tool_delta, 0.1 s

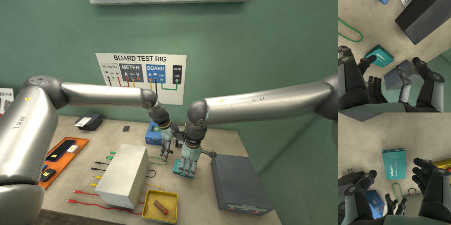R 93 506 290, 1 100 3, -32 3 -95, 84, tips 0 -52 145, 23 50 146, 0 50 147, -23 50 147. L 48 492 379, 43 90 -5, 75 -32 57, 83, tips 0 51 145, 23 -98 133, 0 -50 146, -23 -101 131. Base. Camera 594, 0 59 80, 100 0 0

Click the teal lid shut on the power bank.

R500500500500500500501t500500500i500500500m500500500r500499500 L473475515499487457499t500500500i500495495m500500500r500498498 B500500500
